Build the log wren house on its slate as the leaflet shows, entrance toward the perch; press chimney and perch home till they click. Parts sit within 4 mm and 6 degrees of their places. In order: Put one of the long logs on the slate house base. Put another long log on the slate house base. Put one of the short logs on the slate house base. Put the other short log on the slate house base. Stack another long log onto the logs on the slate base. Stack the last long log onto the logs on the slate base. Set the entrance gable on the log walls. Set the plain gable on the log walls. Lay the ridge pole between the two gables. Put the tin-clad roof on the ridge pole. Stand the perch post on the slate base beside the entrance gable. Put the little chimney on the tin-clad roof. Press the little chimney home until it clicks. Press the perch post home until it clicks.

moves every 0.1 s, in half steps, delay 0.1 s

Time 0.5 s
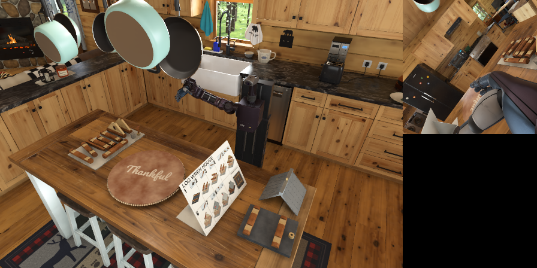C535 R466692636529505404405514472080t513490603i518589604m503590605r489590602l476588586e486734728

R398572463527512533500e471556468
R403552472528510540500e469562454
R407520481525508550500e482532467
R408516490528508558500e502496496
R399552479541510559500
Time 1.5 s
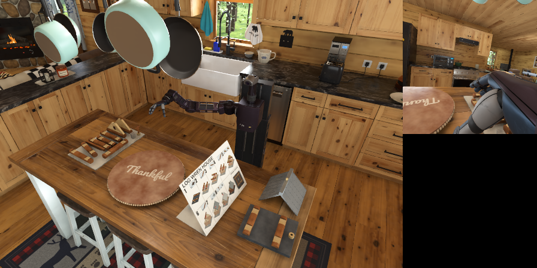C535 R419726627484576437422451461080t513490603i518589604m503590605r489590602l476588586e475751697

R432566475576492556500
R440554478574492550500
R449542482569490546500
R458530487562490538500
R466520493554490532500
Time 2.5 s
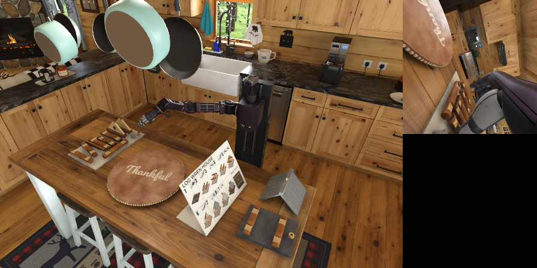C535 R400740624441581503456470415080t513490603i518589604m503590605r489590602l476588586e475742681

R495502496500500500500
R495500496
hold
R496496494
R496490494e497490534
R495478496e496478536
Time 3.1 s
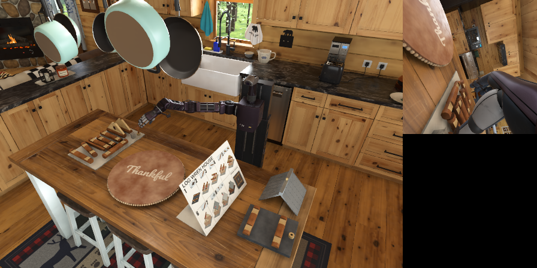C535 R400739624441581503456470415080t513490603i518589604m503590605r489590602l476588586e475741681

R495466496e496466536
R495456496e496456536
R496450494e497450534
R496440494e497444530
R496442494e498446532
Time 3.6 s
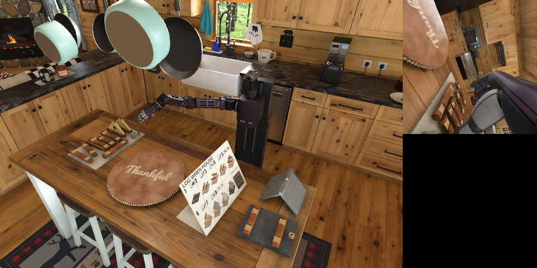C535 R400727624441581503456470415080t513490603i518589604m503590605r489590602l476588586e475729680

R495450496e497454534
R495458496e496460536
R495460496e495462538
R496458494e495458538
R496458494e495458538
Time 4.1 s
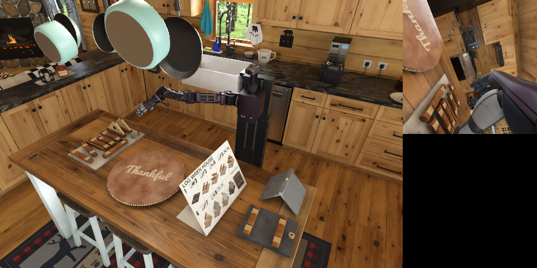C535 R400716625441581503456470415080t513490603i518589604m503590605r489590602l476588586e476718680

R494460493e495460538
R494454493e496458536
R494452495e495456538
R495450496e495454539
R495454496e495454539
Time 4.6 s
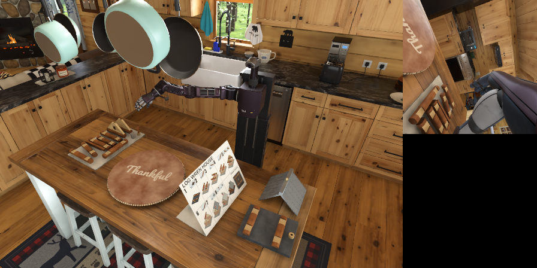C535 R400704624441581503456470415080t513490603i518589604m503590605r489590602l476588586e476706679

R494456493e496456540
R494454493e495454539
R494450493e495454539
R496454494e496456542
R496464494e494462546
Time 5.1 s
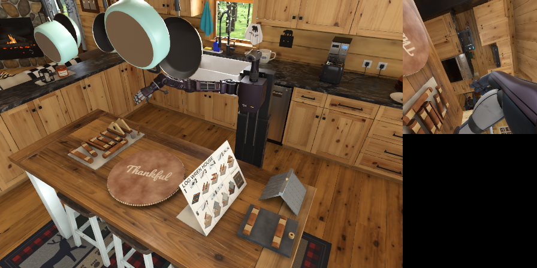C535 R400692624441581503456470415080t513490603i518589604m503590605r489590602l476588586e476694679

R494476495e494472546
hold
hold
hold
hold
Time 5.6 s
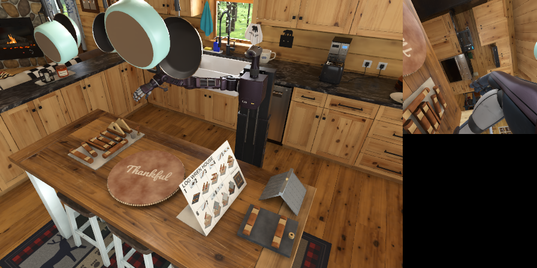C535 R400689624441581503456471415080t513490603i518589604m503590605r489590602l476588586e475691680

R496498494
hold
B501499500
B504493499
B510483498
B516474498
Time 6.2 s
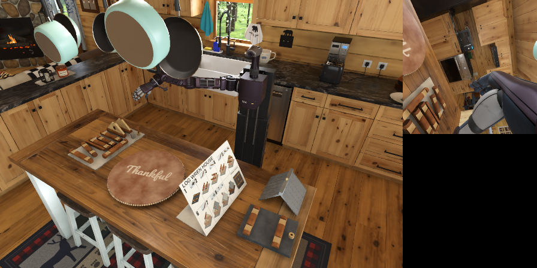C535 R398688625440580503456470416080t513490603i518589604m503590605r489590602l476588586e472691680

B521465497
B525458496
R492498494 B529451495
B531449495
B531447495
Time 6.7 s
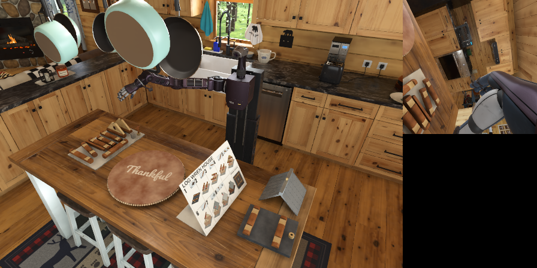C535 R368689626441581504454471416080t513490603i518589604m503590605r489590602l476588586e445690680

B532447495
R498498495 B531448496
B529451495
B526456496
B521464497
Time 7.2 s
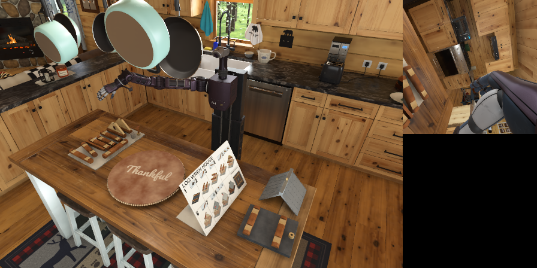C535 R335690628441581505452471417080t513490603i518589604m503590605r489590602l476588586e413691680

B516473498
B511483498
B505492499
R498502495
hold
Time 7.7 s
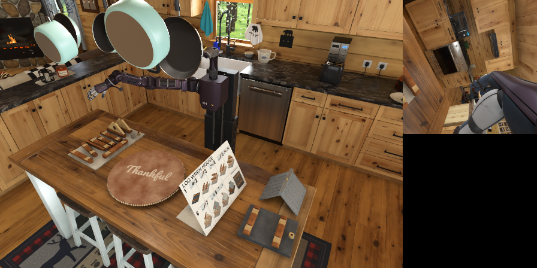C535 R326689628441580505452470417080t513490603i518589604m503590605r489590602l476588586e404691681

hold
hold
hold
hold
hold
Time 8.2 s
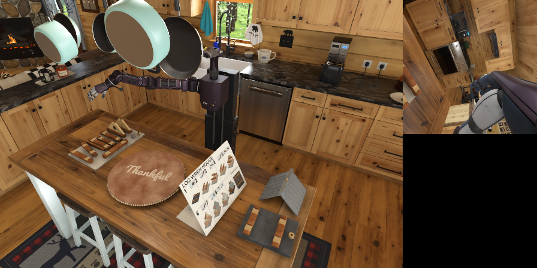C535 R326689629441581505452471417080t513490603i518589604m503590605r489590602l476588586e404691681

hold
hold
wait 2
Rr500496501
Ri501500500m501500500r500476499l501487505
Ri502500500r501449481l504461502
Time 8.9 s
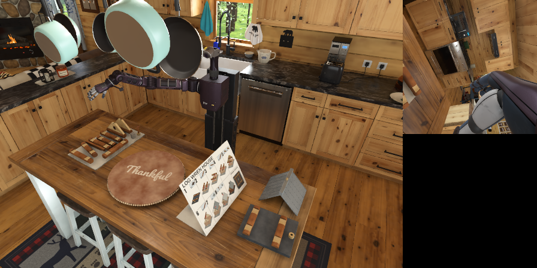C535 R327689629441581505452470417080t513490603i518589604m504590605r489582603l477585587e404691681

Rm502500500r502450459l506447481
Rr503471456l504460462
Rl503484464
Rl501499482
Rl500501494
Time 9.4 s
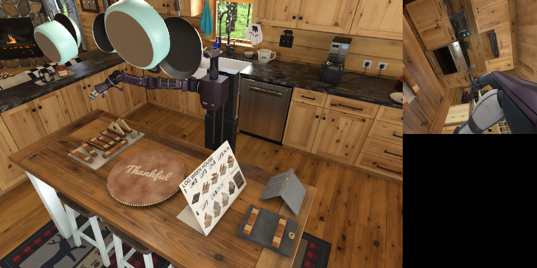C535 R327689629441581505452470417080t513489603i520589604m505590605r492534557l482533553e404691681

R497508496t500509501i500488501m500490500r500500499l500500497
R501526498502500496500t500512501i500485501m500488500l500500498
R504550502503500493500t500513501i500487500m500488500
R505578503504500491500t500512500i500489500m500488500
R508598502503500488500t500512500i500494500m500488500
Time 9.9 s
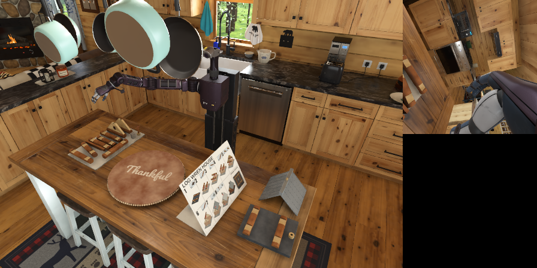C535 R328698630444582507451474417057t513504605i520572605m505575605r492533556l482533550e403695685

R510608502504500486500t500505500i500495500m500490500
R510608502507500486500t500505500i500496500m500495500
R511608501507500486500t500502500i500499500m500499500
R511610501505500485500t501516498i500493499m500494498r500500498l501500499
R511608501504500486500t500502500i500499500m500498500r500500499l501500500
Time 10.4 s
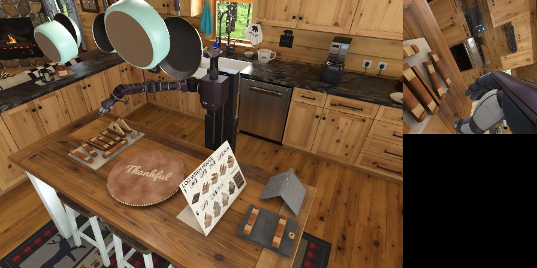C535 R332725631454588511449484416038t513514604i520566605m505565605r492533555l482533550e403704692

R508602502506500487500i500499500m500500501r500501500
R506580501504500491500m500502501r500500501
R503554499502500492500
R499526497
R495510496
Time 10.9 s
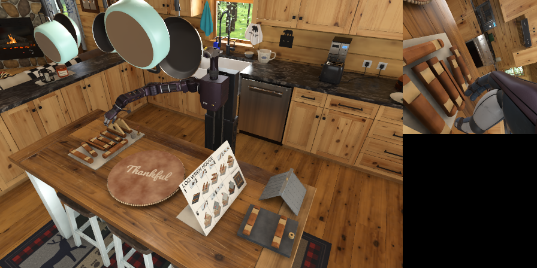C535 R335743633461591513448490415038t513513605i520565605m505565605r492534556l483533550e404708693

hold
hold
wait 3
R492502494e501482540
Re501482540
hold
